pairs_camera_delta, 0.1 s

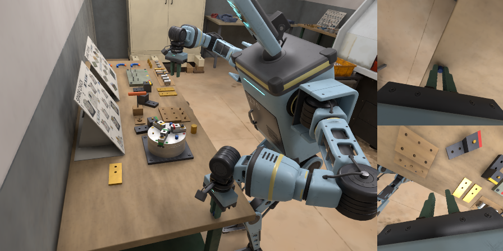R -72 -280 1343, -8 84 54, -85 -34 40, 26. L 86 276 790, -7 84 53, -48 -50 72, 13. Base. Camera 661, 8 -85 -53

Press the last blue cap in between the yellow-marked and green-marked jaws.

L: position x=+1 y=-21 z=-12 grip=-13
